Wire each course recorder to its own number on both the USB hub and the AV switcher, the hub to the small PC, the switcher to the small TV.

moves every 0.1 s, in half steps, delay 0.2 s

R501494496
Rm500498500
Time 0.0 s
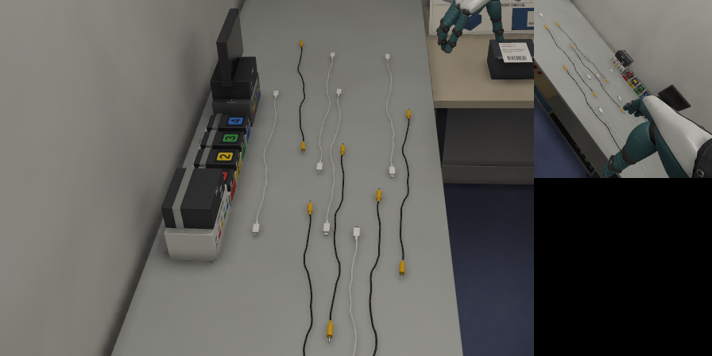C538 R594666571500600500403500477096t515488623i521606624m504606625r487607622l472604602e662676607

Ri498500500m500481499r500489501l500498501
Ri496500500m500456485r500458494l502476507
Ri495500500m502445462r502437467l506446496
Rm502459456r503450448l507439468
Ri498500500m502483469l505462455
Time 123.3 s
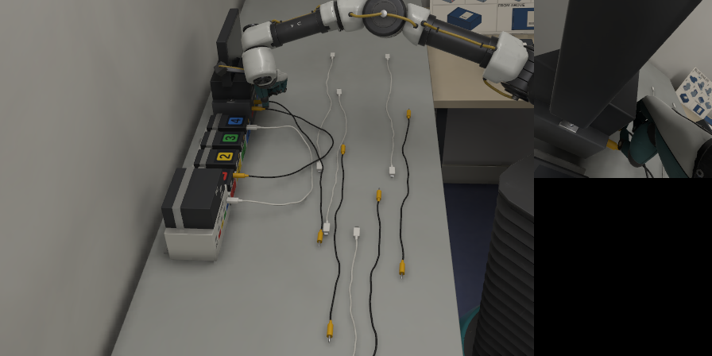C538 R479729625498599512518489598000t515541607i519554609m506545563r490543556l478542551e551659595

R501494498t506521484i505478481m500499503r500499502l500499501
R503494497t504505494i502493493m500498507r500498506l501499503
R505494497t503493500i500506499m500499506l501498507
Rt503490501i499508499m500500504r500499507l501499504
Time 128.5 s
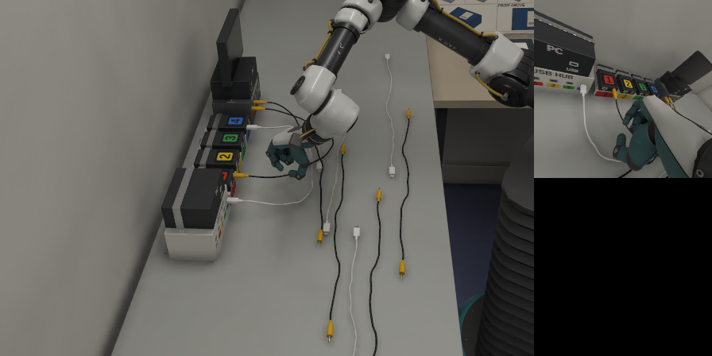C538 R495722534489599496419494558007t517531606i518563608m507543574r490540566l479540560e551640586

R560536412491442495500
R547542425493452496500
R532540447495466496500
R517526472497480497500
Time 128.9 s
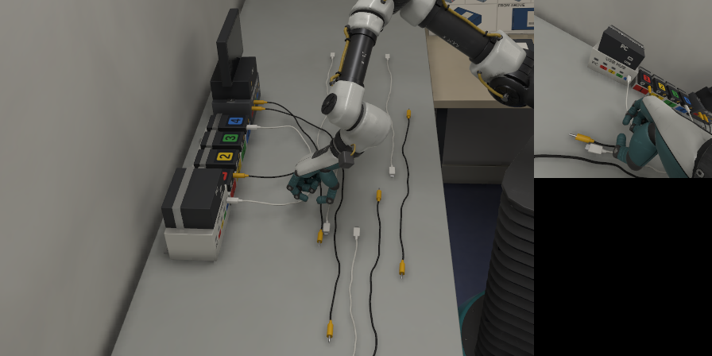C538 R507730517496599488403499524007t517531606i518563608m507543574r490540566l479540560e552634577

R507508490
hold
hold
hold
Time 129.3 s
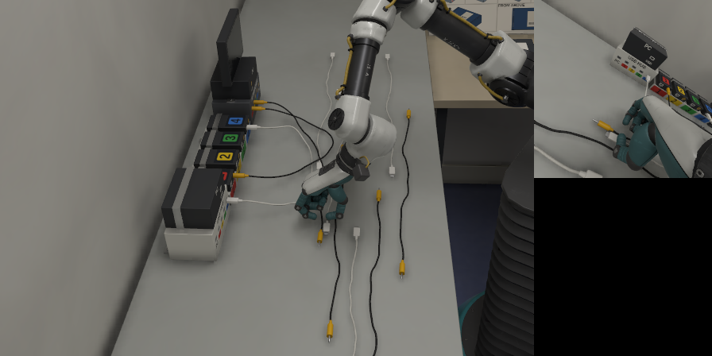C538 R509733513498599486401500515007t517531606i518563608m507543574r490540566l479540560e551634574

hold
hold
hold
R500496500
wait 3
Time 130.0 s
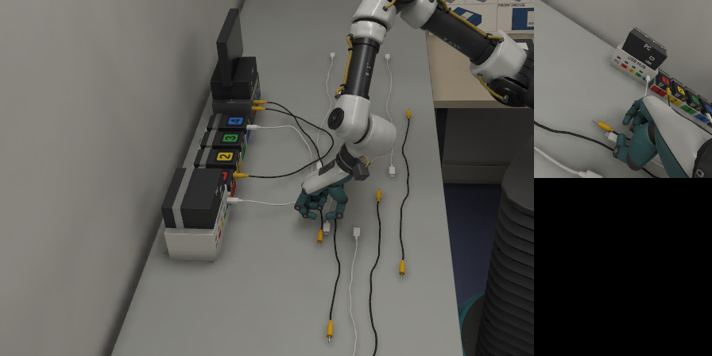C538 R508733513498599486401500515007t517531606i518563608m507543574r490540566l479540560e551634574

R500508481499498502500
R498520461
R497530457500496500500
R499532470t500499500i500501500
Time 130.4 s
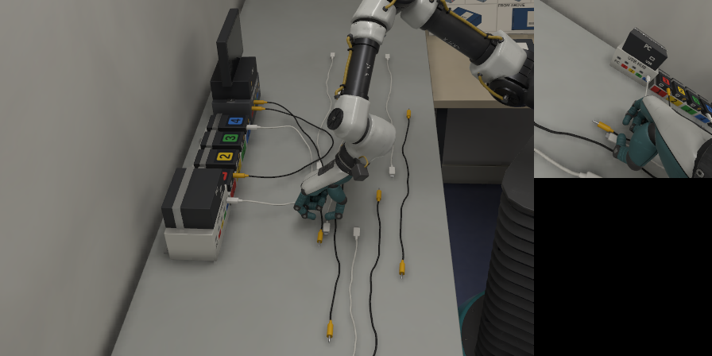C538 R508735510498599486401500514007t517531606i518563608m507543574r490540566l479540560e552632566

R501522496
R505508512
R506496521t500499500
R506496521i500501500
